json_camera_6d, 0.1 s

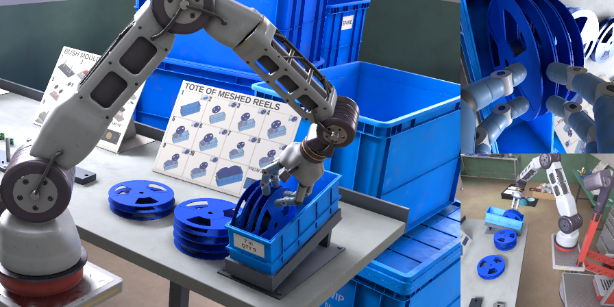R 104 84 1489, -41 58 71, -70 -69 16, 18, tips 18 -17 146, 18 17 146, -18 16 146, -18 -17 146. Base. Camera 802, 8 -94 -35
{"arm": {"position": [0.104, 0.084, 1.489], "rotation": [-0.581, 0.432, -0.690, -0.703, -0.694, 0.158], "gripper": 0.018, "thumb": [0.018, -0.017, 0.146], "index": [0.018, 0.017, 0.146], "middle": [-0.018, 0.016, 0.146], "ring": [-0.018, -0.017, 0.146]}, "base": [0.000, 0.000, 0.000]}

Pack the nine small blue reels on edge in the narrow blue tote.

{"arm": {"position": [0.104, 0.077, 1.485], "rotation": [-0.582, 0.431, -0.690, -0.702, -0.694, 0.158], "gripper": 0.018, "thumb": [0.018, -0.017, 0.146], "index": [0.018, 0.017, 0.146], "middle": [-0.018, 0.017, 0.146], "ring": [-0.018, -0.017, 0.146]}, "base": [0.000, 0.000, 0.000]}
